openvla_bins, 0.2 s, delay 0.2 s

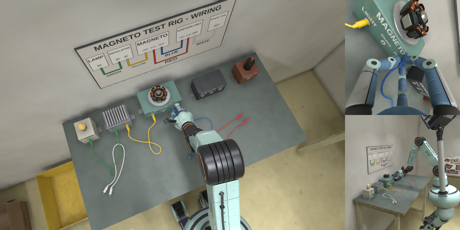R 18 -30 1146, -31 -54 78, 70 -69 -19, 10, tips 0 -14 145, 11 6 144, -11 6 145. Base. Camera 2003, 1 -32 -95

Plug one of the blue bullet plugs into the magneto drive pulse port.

131 134 145 148 122 130 0 128 130 128 127 128 128 129 126 127 128 128 128
